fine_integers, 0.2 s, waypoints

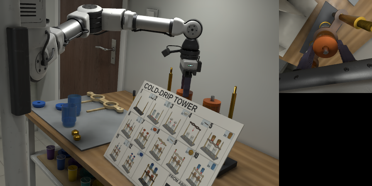R 757 -210 228, 0 0 -100, 81 58 0, 57. Base. Camera -218 -710 548, 77 56 -30, 60 -79 8
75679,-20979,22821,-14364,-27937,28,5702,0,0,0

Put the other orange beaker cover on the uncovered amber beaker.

75676,-20976,22615,-14363,-27941,30,7502,0,4,0
